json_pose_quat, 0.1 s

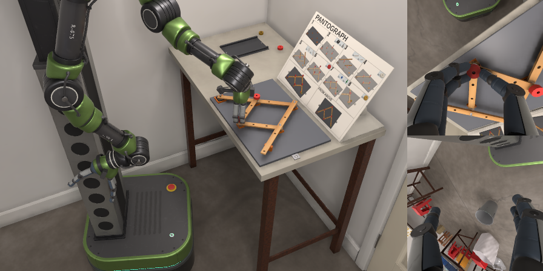R -81 -239 718, -52 -11 -84, 85 -6 -52, 126, tips 0 -75 146, 12 74 147, -12 74 147. L 452 -63 853, 0 0 -100, 32 95 0, 13, tips 0 15 144, 12 -16 146, -12 -14 146. Base. Camera 290 -1223 1869, 2 73 -69, 100 -6 -4
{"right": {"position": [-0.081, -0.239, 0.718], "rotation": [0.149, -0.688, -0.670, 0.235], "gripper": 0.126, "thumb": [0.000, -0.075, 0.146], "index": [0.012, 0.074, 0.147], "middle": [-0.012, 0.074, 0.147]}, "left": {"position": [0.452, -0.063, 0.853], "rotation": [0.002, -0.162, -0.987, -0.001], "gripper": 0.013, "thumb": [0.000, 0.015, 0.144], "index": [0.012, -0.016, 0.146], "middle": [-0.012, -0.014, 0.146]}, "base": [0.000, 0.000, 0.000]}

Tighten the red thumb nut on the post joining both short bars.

{"right": {"position": [-0.081, -0.238, 0.718], "rotation": [0.148, -0.689, -0.670, 0.235]}, "left": {"position": [0.451, -0.064, 0.852], "rotation": [0.000, -0.204, -0.979, -0.001], "gripper": 0.000, "thumb": [0.000, -0.008, 0.133], "index": [0.012, 0.005, 0.136], "middle": [-0.012, 0.005, 0.138]}}
